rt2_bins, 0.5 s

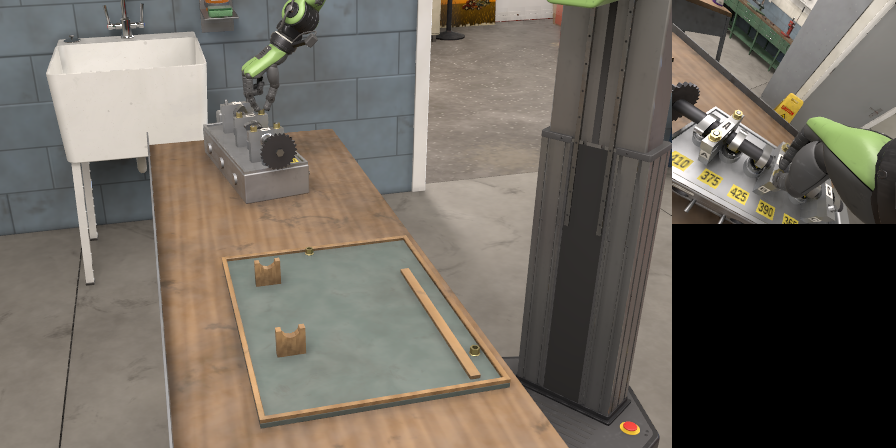R 369 -622 1022, -1 -3 -100, 89 -45 0, 1, tips 17 36 124, 16 59 125, 7 45 70, -11 42 62. Base. Camera 1548 728 1562, -66 -62 -43, -68 73 -1

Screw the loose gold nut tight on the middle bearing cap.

0 128 128 128 128 128 128 255 117 133 128 138 123 128 128 128 128 128 128 128 128 128 128
